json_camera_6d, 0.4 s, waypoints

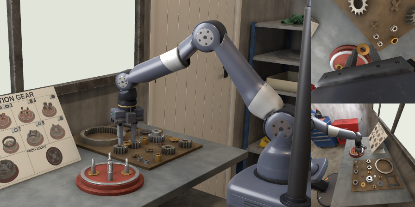R -104 133 1775, -2 97 26, 90 -9 42, 39. Base. Camera 673, 2 -97 -25
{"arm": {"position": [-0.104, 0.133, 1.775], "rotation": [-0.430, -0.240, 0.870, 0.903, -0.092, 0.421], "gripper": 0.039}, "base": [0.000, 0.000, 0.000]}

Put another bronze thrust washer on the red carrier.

{"arm": {"position": [-0.155, 0.138, 1.689], "rotation": [-0.144, -0.253, 0.957, 0.989, -0.015, 0.145], "gripper": 0.000}, "base": [0.000, 0.000, 0.000]}
